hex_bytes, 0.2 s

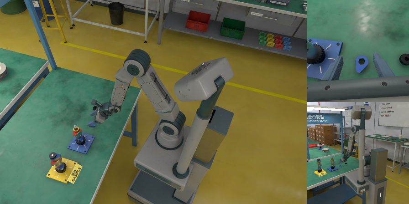R -311 1146 749, -70 71 3, 5 1 100, 63. Base. Camera 1221, 4 79 62, 100 -6 0

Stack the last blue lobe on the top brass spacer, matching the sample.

7D68478517C27EE8536D5800800800
